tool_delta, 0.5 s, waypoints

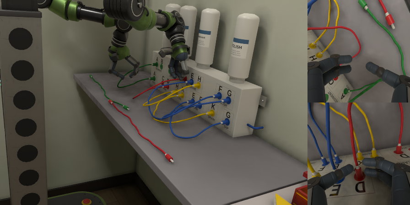R 133 319 1206, 11 99 4, -38 0 93, 18, tips 0 -19 129, 12 16 130, -12 18 130. L -81 343 1244, 38 93 0, -91 37 21, 27, tips 0 22 129, 12 -21 131, -12 -22 131. Base. Camera 436, 3 34 94, 100 -9 0

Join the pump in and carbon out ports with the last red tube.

R519467469497494516507t500496501i500506500m500504500 L508504502496497493501t500501500i500500500m500500499 B500500500
